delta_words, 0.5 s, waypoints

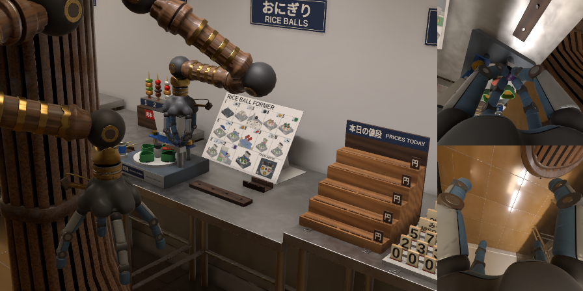R -229 643 1149, 0 100 0, 92 0 38, 195, tips 0 -110 179, 109 0 179, 0 109 179, -109 0 179. L -142 715 2135, -2 100 1, 55 2 -83, 16, tips 0 16 179, 17 0 179, 0 -20 179, -19 0 179. Base. Camera 883, 0 33 95, 100 -1 0

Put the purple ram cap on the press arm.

R near 1t500500500m500500500r500500500 L down 8 tipaway 0 close 15t500490494i485499492m499516492r515500491 B500499500
